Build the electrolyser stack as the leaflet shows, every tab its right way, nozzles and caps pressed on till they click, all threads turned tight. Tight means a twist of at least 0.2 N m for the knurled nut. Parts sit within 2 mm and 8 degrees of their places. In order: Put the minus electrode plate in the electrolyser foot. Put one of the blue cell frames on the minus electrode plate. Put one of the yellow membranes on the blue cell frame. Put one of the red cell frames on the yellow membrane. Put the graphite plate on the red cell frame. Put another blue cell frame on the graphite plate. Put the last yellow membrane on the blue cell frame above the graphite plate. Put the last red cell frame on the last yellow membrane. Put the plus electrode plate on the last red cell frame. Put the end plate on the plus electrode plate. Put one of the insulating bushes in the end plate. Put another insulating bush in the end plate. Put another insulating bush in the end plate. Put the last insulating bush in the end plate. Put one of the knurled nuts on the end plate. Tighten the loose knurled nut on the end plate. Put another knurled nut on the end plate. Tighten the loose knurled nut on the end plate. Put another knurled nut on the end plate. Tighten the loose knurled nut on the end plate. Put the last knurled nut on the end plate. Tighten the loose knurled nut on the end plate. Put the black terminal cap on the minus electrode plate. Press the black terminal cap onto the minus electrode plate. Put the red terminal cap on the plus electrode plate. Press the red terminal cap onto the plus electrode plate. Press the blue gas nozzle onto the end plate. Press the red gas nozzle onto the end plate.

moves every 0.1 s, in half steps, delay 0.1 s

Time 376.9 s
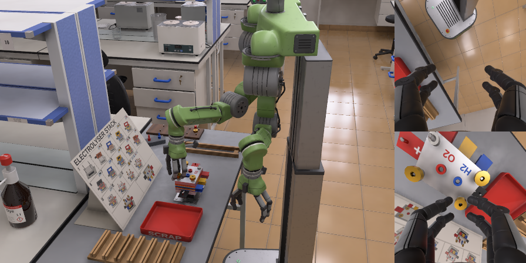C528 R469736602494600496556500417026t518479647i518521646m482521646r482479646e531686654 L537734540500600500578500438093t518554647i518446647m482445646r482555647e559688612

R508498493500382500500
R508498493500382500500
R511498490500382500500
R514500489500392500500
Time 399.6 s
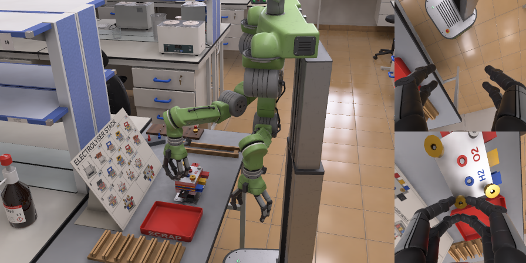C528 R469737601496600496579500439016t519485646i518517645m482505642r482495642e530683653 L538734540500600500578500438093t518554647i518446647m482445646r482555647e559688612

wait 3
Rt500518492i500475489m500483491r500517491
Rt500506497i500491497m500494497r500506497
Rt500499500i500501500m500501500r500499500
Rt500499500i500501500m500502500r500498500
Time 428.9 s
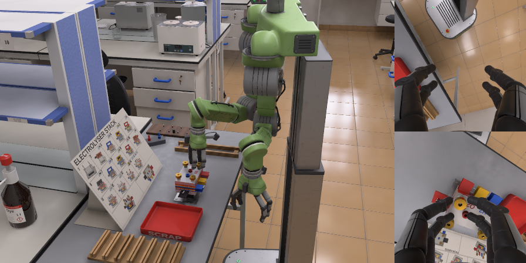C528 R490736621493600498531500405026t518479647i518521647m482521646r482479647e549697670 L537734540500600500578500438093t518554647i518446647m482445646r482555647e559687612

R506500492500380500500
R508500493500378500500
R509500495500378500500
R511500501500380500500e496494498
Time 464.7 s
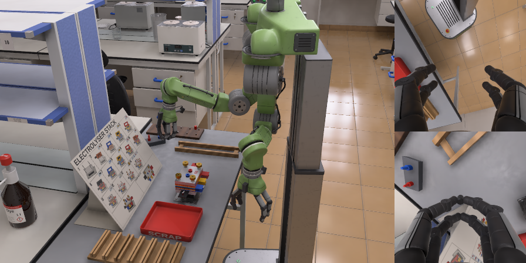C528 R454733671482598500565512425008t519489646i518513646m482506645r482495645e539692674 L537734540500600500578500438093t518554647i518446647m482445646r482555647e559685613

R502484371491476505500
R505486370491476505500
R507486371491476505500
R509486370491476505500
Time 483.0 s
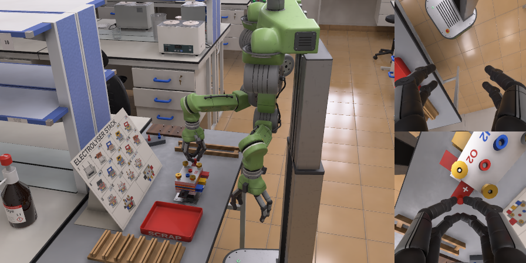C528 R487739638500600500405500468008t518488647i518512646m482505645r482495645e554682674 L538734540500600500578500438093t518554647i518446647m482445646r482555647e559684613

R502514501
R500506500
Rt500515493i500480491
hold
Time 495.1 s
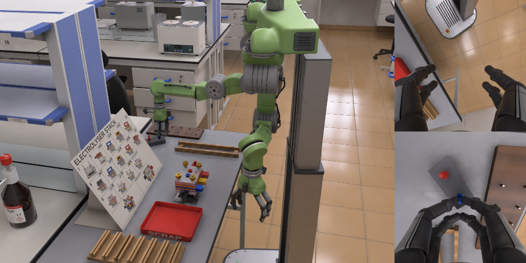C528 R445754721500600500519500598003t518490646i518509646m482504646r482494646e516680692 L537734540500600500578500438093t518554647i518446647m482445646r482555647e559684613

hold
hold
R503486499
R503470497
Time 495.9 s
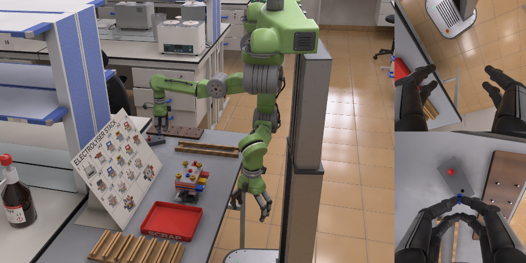C528 R447745718501600502511498599003t518490646i518508646m482504646r482494646e518678690 L537734540500600500578500438093t518554647i518446647m482445646r482555647e559684613

R532462418504438491500e528502462
R535464406502436490500e534504461
R536468398501434489500e533504462
R537470391498434490500e532498464
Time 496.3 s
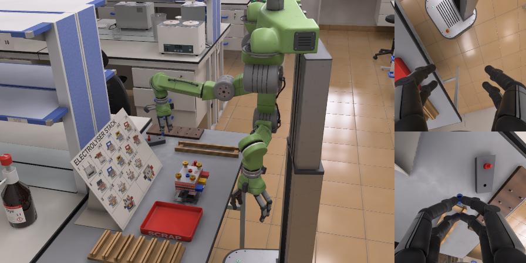C528 R453737701505600506467496594003t518490646i518508646m482504646r482494646e524678683 L537734540500600500578500438093t518554647i518446647m482445646r482555647e559684613

R536474389497434492500 Le501506498
R535476386497434492500
R536478384496432494500
R534476384495432496500
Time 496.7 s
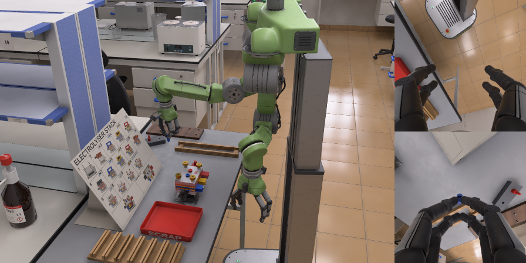C528 R460731678506599508427499568003t518490646i518508646m482504646r482494646e532678675 L537734540500600500578500438093t518554647i518446647m482445646r482555647e559685613

R535478382495434496500
R533480381494434495500
R532484378493434497500
R531488380492436498500
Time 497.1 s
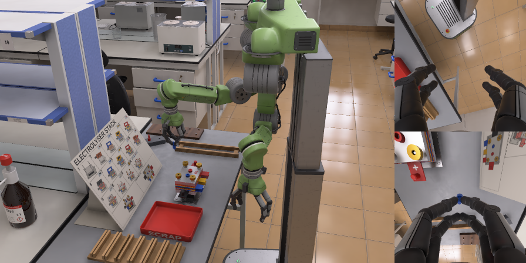C528 R468727650504600508402502520003t518490646i518508646m482504646r482494646e537676669 L537734540500600500578500438093t518554647i518446647m482445646r482555647e559685613

R532492378491436500500
R531498380491436500500
R531508391491442500500e495518473 Le500498500
R528516405491450500500
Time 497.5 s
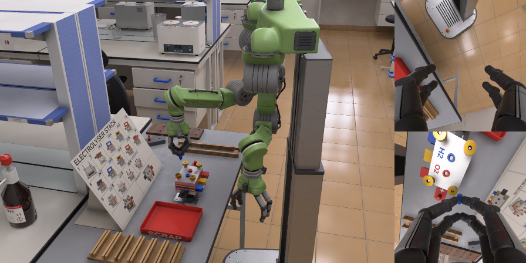C528 R474726625500600504403501475003t518490646i518508646m482504646r482494646e537677663 L537734540500600500578500438093t518554647i518446647m482445646r482555647e559684613

R521516430492462498500
R514512456494474499500
R507508479
hold
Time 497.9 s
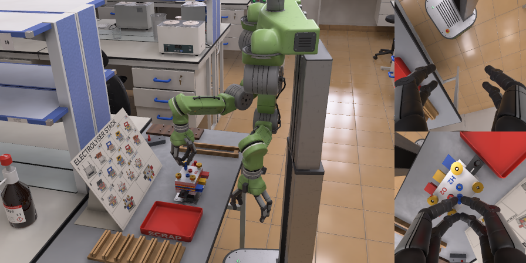C528 R477729614500600501410500456003t518490646i518508646m482504646r482494646e537680660 L537734540500600500578500438093t518554647i518446647m482445646r482555647e559684613

hold
hold
hold
hold
hold
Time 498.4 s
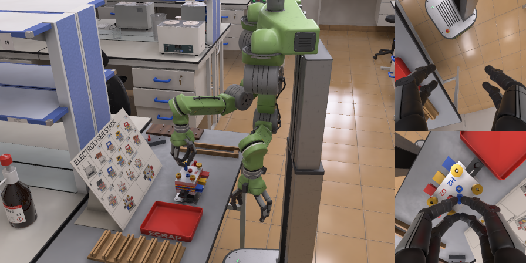C528 R477729614500600500410500456003t518490646i518508646m482504646r482494646e537680660 L537734540500600500578500438093t518554647i518446647m482445646r482555647e559684613

R503500503
hold
R502498501
hold
R503500499500498500500
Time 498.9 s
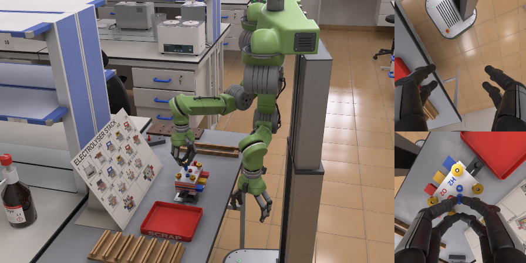C528 R477729614500600500410500456003t518490646i518508646m482504646r482494646e537680661 L537734540500600500578500438093t518554647i518446647m482445646r482555647e559684613

R506504492
R510506483
R509510485
R506514492
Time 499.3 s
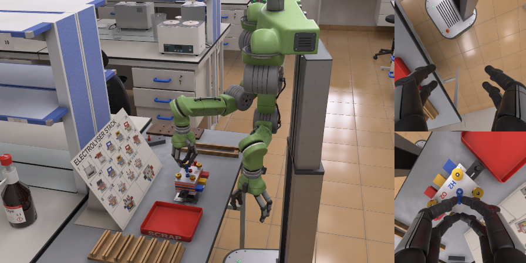C528 R478731612500600501410500455003t518490646i518508646m482504646r482494646e537680660 L537734540500600500578500438093t518554647i518446647m482445646r482555647e559684613

R503514497
R502514501
R502516501
R501520503
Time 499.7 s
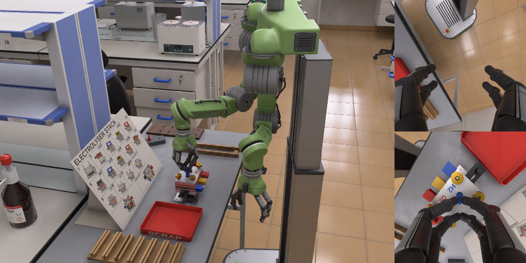C528 R478733611500600500410500455002t518490646i518509646m482504646r482494646e537681660 L538734540500600500578500438093t518554647i518446647m482445646r482555647e559684613

R501522503
R501524503
hold
hold
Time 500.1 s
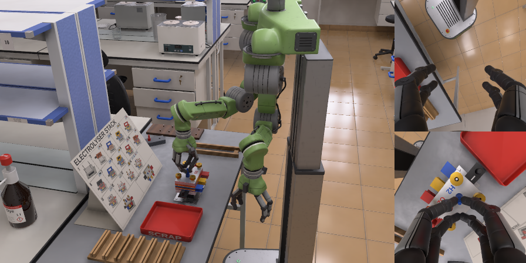C528 R478735611500600499411500455002t518490646i518508646m482504646r482494646e537682660 L538734540500600500578500438093t518554647i518446647m482445646r482555647e559684613

R502508505
R503502503
R501496503
R502492501
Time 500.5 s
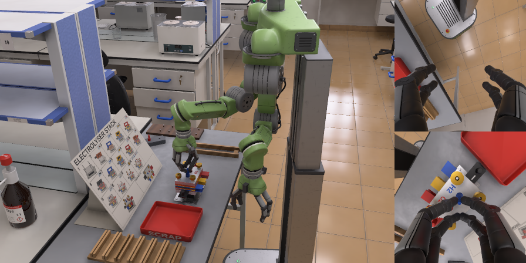C528 R478734611500600500411500455003t518490646i518508646m482504646r482494646e537682660 L538734540500600500578500438093t518554647i518446647m482445646r482555647e559684613

R502492501
hold
hold
R504500502
hold
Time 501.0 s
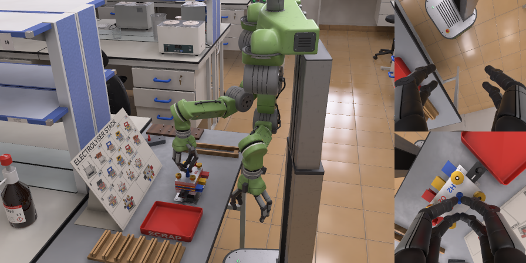C528 R478734611500600501410500455003t518490646i518508646m482504646r482494646e537681660 L537734540500600500578500438093t518554647i518446647m482445646r482555647e559684613

R502498501
R502498501
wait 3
Rm500484491r500516491
Rt500510496i500486494m500489494r500511494
Rt500503499i500496499m500498499r500502499
Rt500499500i500501500m500503500r500497500
Rt500499500i500501500m500504500r500496500
R502500501t500498499i500502499m500504500r500496500
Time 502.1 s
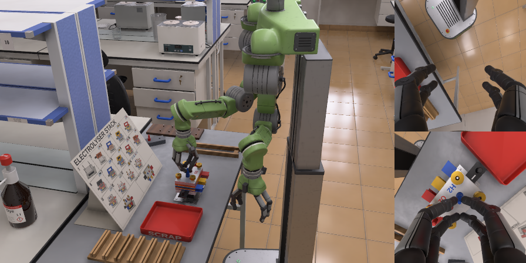C528 R478734611500600500410500455006t518488647i518510647m482506646r482492646e537681660 L537734540500600500578500438093t518554647i518446647m482445646r482555647e559684613

Rt500498499i500502499
Rt500494500i500506500m500508501r500493501
Rt500496500m500509500
Rm500507500
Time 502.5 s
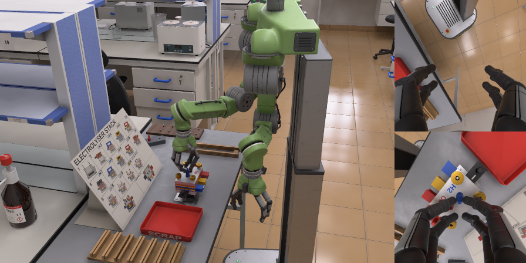C528 R478734611500600500410500455014t518484646i518514646m482512646r482486646e537681660 L537734540500600500578500438093t518554647i518446647m482445646r482555647e559684613

Ri500502500m500504500r500497500
R502498501
R502490501t500500501
R499478502500502500500m500499500r500501500
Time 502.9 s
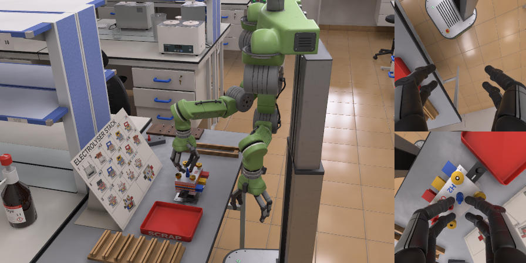C528 R479733611500600500410500455018t518483646i518517647m482517646r482482646e537681660 L537734540500600500578500438093t518554647i518446647m482445646r482555647e559684613

R497466505500504500500r500501500
R496462514500510500500
R488470536499524497500
R477480564502536496500
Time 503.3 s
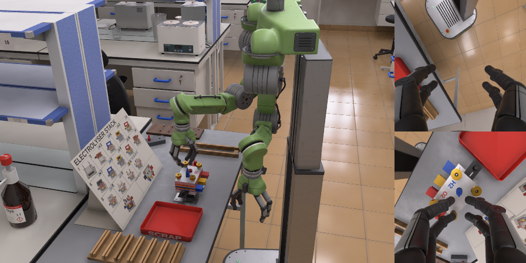C528 R477726615500600500407500464018t518483647i518517647m482516646r482483646e537677661 L537734540500600500578500438093t518554647i518446647m482445646r482555647e559684613

R467492590503546497500m500501500
R459498609505550498500
R455506616506550501500
R454512618506548501500e489506524
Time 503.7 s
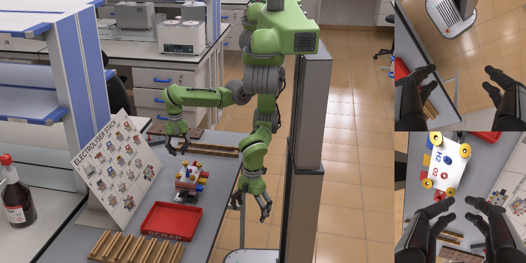C528 R470725633503600501400503493018t518483647i518517647m482517646r482483646e537676665 L537734540500600500578500438093t518554647i518446647m482445646r482555647e559684613

R454516618508546502500e485510522
R454516618507546503500e479512521 Le500500500
R453516617506546505500
R453520615506546505500
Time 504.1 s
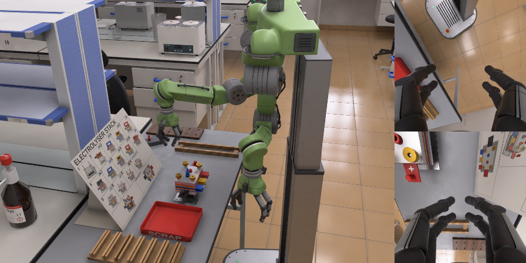C528 R460729658503600504404502528018t518483647i518517647m482517646r482483646e533677670 L537734540500600500578500438093t518554647i518446647m482445646r482555647e559685613

R453522617506546505500
R453522617504546506500
R451522616503548508500
R450524613503550508500
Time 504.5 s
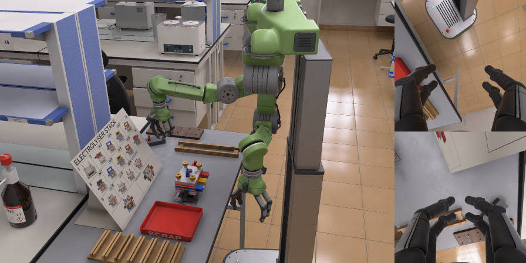C528 R448734686502600506422498563018t518483647i518517647m482517646r482483646e524678677 L537734540500600500578500438093t518554647i518446647m482445646r482555647e559685613

R449528611501554507500
R450530609498558508500
R452532599497562505500
R458534582496560505500e446492545 Le500498500
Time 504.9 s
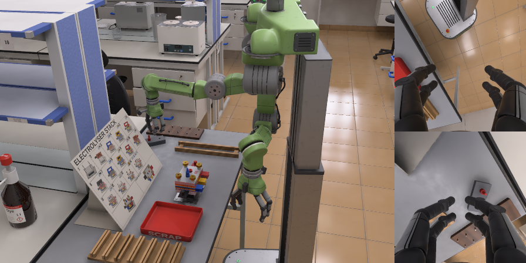C528 R439740707501600504450497586018t518483647i518517647m482517646r482483646e515677685 L537734540500600500578500438093t518554647i518446647m482445646r482555647e559685613

R469528556496548505500
R481520535496534505500
R491508515498518504500
hold
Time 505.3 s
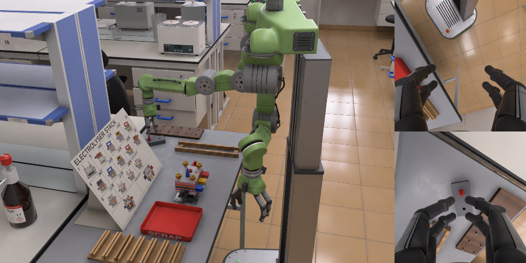C528 R433746718501600499480501598018t518483647i518517647m482517646r482483646e505674693 L537734541500600500578500438093t518554647i518446647m482445646r482555647e559684613

hold
hold
hold
hold
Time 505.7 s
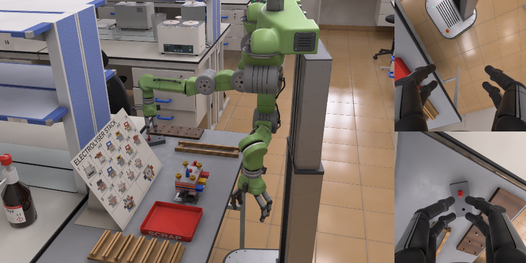C528 R433746718500600500480500598018t518483647i518517647m482517646r482483646e505674693 L537734540500600500578500438093t518554647i518446647m482445646r482555647e559684613

R502498496
R502498496
hold
hold
R503512499
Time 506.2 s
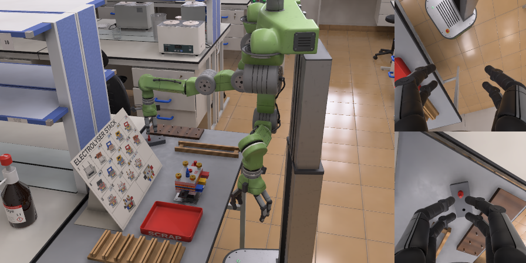C528 R432746718500600500480500598018t518483647i518517647m482517646r482483646e505674693 L537734540500600500578500438093t518554647i518446647m482445646r482555647e559684613

R504524502
R504528502
R502524501
R503522499
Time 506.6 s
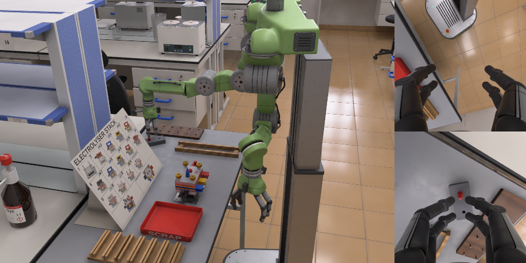C528 R433750718500600500480500598018t518483647i518517647m482517646r482483646e505676693 L537734540500600500578500438093t518554647i518446647m482445646r482555647e559684613

R503518499
R503510499
hold
hold
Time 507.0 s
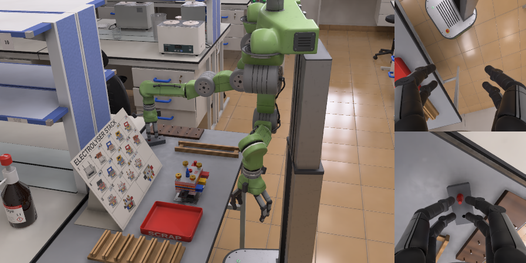C528 R433754718500600500480500598018t518483647i518517647m482517646r482483646e504677693 L537734540500600500578500438093t518554647i518446647m482445646r482555647e559684613

hold
hold
hold
R503496499
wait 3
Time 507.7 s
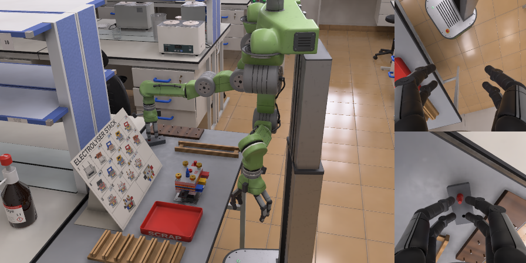C528 R433754718500600500480500598018t518483647i518517647m482517646r482483646e505677693 L537734540500600500578500438093t518554647i518446647m482445646r482555647e559684613

Rt500506500i500495500m500496500r500504500
hold
Rt500506500i500495500m500496500r500504500
Rt500506500i500495500m500496500r500504500
Rt500506500i500495500m500496500r500504500
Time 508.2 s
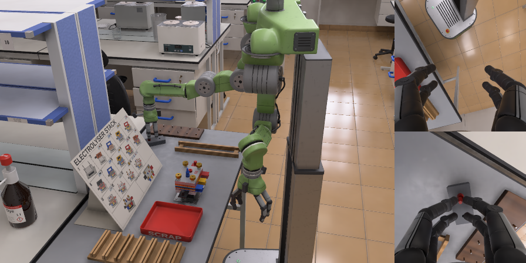C528 R433754718500600500480500598007t518489647i518512647m482514646r482487646e505677693 L537734540500600500578500438093t518554647i518446647m482445646r482555647e559684613

Rt500501499i500499499m500496500r500504500
Ri500499499m500496500r500505500
Rm500496500r500505500
Rm500495500r500505500
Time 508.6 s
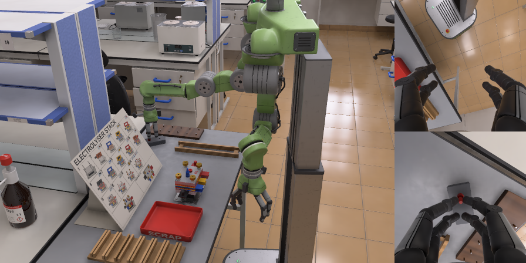C528 R433754718500600500480500598007t518490647i518512647m482509646r482492647e505677693 L537734540500600500578500438093t518554647i518446647m482445646r482555647e559684613

Rm500495500
Rt500505498i500492497m500494497r500506497
Rt500511495i500484493m500487492r500514492
Rt500514493i500479490m500482489r500519489
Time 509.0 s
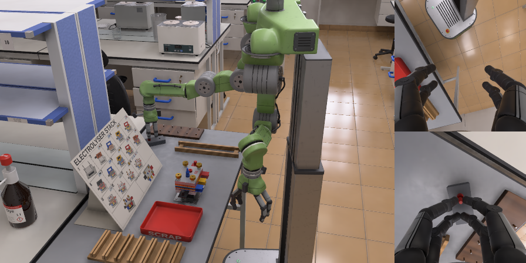C528 R433754718500600500480500598004t518491646i518511646m482506646r482495646e505677693 L537734540500600500578500438093t518554647i518446647m482445646r482555647e559684613

hold
hold
Rm500483491
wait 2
R501484498
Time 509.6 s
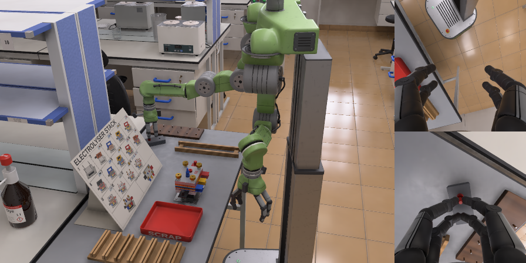C528 R433754718500600500480500598003t518491646i518510646m482506645r482495646e505677693 L537734540500600500578500438093t518554647i518446647m482445646r482555647e559684613

R502468496
R506458492503490499500
R511454485504476495500
R517458473505458494500
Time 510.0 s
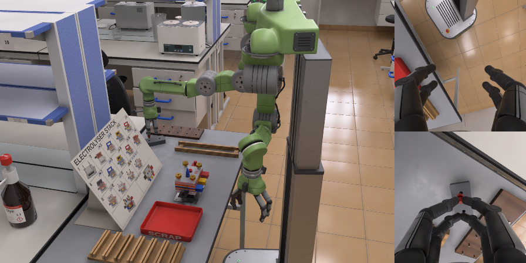C528 R433747717500600501475499597003t518491646i518510646m482506645r482495646e506676692 L537734540500600500578500438093t518554647i518446647m482445646r482555647e559684613

R522464462508444493500
R528472454509436491500
R530474445507434490500
R530476439504432491500
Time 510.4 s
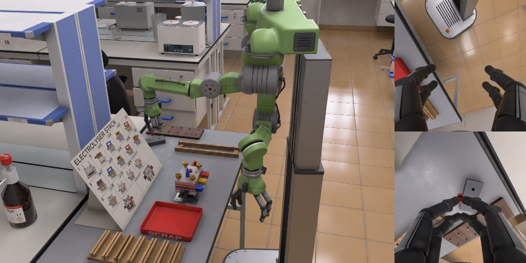C528 R438740709504600508438496579003t518491646i518510646m482506645r482495646e510676687 L537734540500600500578500438093t518554647i518446647m482445646r482555647e559684613

R532476435502432490500e530512470
R531478433502432490500e529514471
R530480430500432491500e529512471
R530482426500432491500
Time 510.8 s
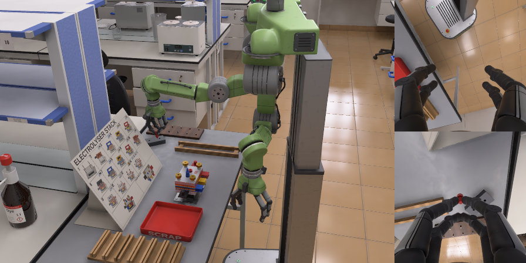C528 R444735696504599512408499540003t518491646i518510646m482506645r482495646e517679680 L537734540500600500578500438093t518554647i518446647m482445646r482555647e559685613

R531482424500432491500
R530484421499432493500
R529484419499432493500
R530486417499432493500
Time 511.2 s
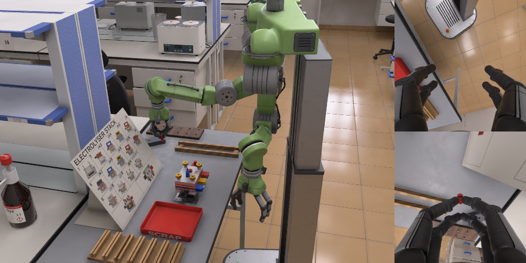C528 R450732679502599514400504491003t518491646i518510646m482506645r482495646e524680675 L537734540500600500578500438093t518554647i518446647m482445646r482555647e559685613

R531486415498432495500
R530486412496432494500
R530486412495432496500
R530488410495432496500
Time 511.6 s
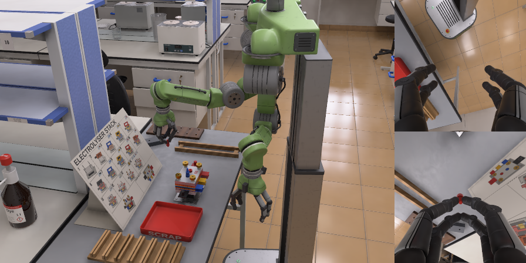C528 R457728659498599513421506439003t518491646i518510646m482506645r482495646e531681669 L537734540500600500578500438093t518554647i518446647m482445646r482555647e559685613

R531490409495432496500e513508482
R532490407495434496500e508510482 Le500502500
R535492406494434495500
R537496405494432495500
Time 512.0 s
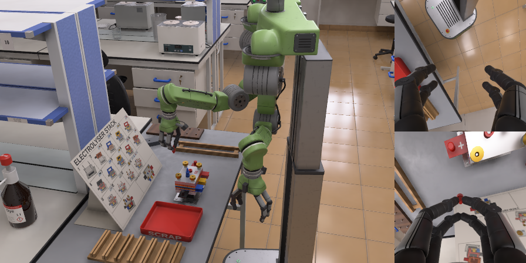C528 R462726642495599510454506411003t518491646i518510646m482506645r482495646e534683666 L537734540500600500578500438093t518554647i518446647m482445646r482555647e559685613

R541500407492432494500
R543506412493436492500
R545512422493442490500
R538514441494456493500
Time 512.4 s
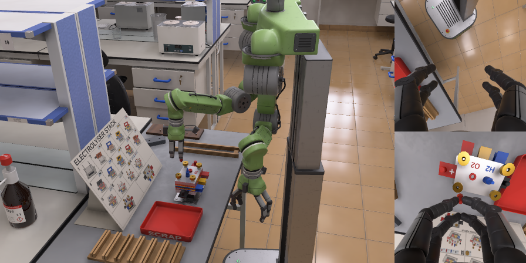C528 R471727622497600503502503400003t518491646i518510646m482506645r482495646e535683662 L537734540500600500578500438093t518554647i518446647m482445646r482555647e559685613

R527510462495472496500
R513506482497486497500
R504500495
hold
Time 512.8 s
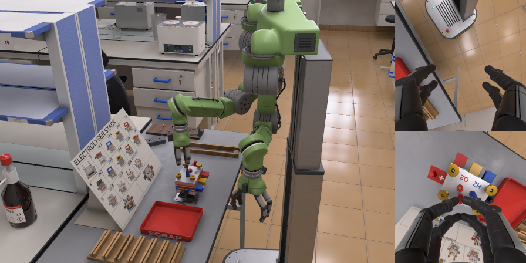C528 R475729615500600501520501402003t518491646i518510646m482506645r482495646e535684660 L537734540500600500578500438093t518554647i518446647m482445646r482555647e559685613

hold
hold
hold
R502500501
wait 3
R514504504
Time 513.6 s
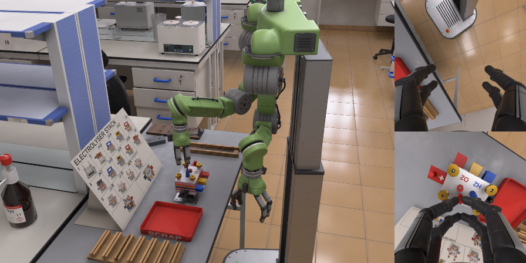C528 R475729615500600501520501402003t518491646i518510646m482506645r482495646e535684660 L537734540500600500578500438093t518554647i518446647m482445646r482555647e559685613

R522508506
R520510505
R512512503
R505516503
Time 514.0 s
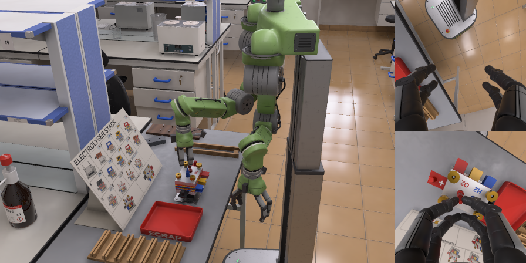C528 R479731616500600500520500402003t518491646i518510646m482506645r482495646e538686661 L538734540500600500578500438093t518554647i518446647m482445646r482555647e559685613

R502516501
R500516500
R501520503
R503522503
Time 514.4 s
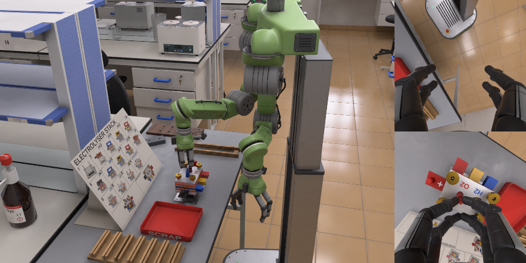C528 R479733615500600500520500402003t518491646i518510646m482506645r482495646e538686661 L538734540500600500578500438093t518554647i518446647m482445646r482555647e559685613

R503522503
R501518503
hold
R503508503
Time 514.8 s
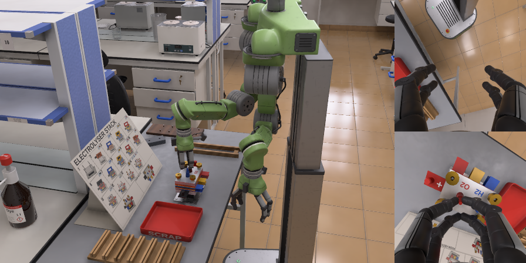C528 R479735615500600500520500402003t518491646i518510645m482506645r482495646e538687661 L538734540500600500578500438093t518554647i518446647m482445646r482555647e559685613

R503502503
R501496503
R501490503
hold
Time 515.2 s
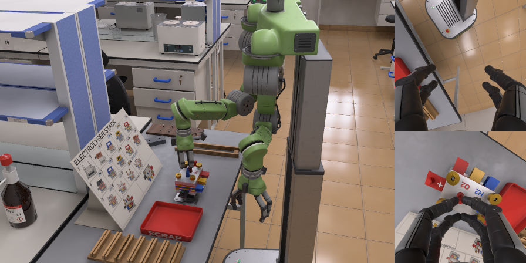C528 R479734616500600500520500402003t518491646i518510646m482506645r482495646e538687662 L537734540500600500578500438093t518554647i518446647m482445646r482555647e559685613

hold
hold
R504498502
hold
R502498501
